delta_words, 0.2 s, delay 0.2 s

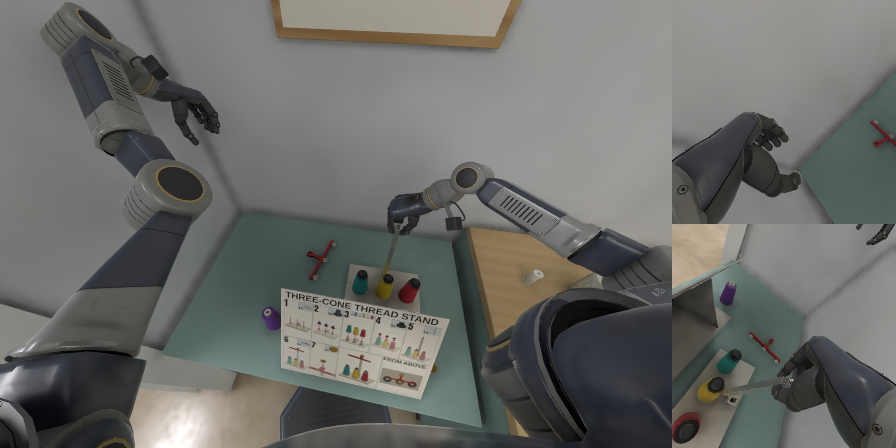R 175 518 387, 0 100 2, -97 0 24, 4, tips 16 32 124, 16 56 126, 7 45 63, -11 43 56, -22 42 51. L -337 306 538, 3 100 -5, -41 -3 -91, 50, tips 15 -15 124, 21 -79 126, 4 -79 125, -12 -80 122, -27 -82 109. Base. Camera 823, 0 78 62, 100 0 0

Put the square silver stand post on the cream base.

R right 3 near 4 tipaway 5 ccw 2 tipright 1 close 4t501511497i502489496m500500500r500500500l500500500 L right 0 open 1t500500500i500500500m500500500r500500500 B500500500
